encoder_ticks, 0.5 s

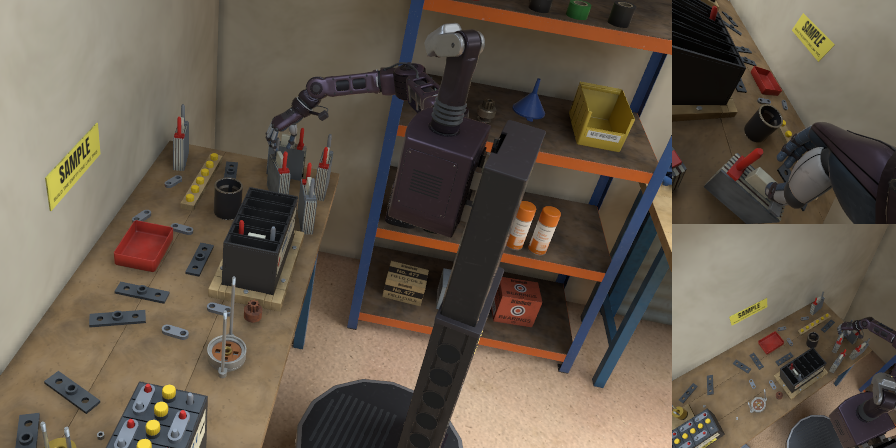R joints 78 61 -95 78 111 -42 -40, 548 -292 958, 0 0 -100, 70 71 0, 28, tips 13 19 105, 17 60 106, 3 59 105, -10 60 102, -23 62 92. Torso joints 740. Base. Camera -167 1325 2011, 24 -77 -59, -91 -39 13
2932,2740,970,2939,3309,1568,1589,28,13,19,105,17,60,106,3,59,105,-10,60,102,-23,62,92,740,0,0,2048

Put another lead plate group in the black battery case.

2860,2713,985,2891,3328,1612,1539,27,13,19,105,17,60,106,3,59,105,-10,60,102,-23,62,92,741,0,0,2048
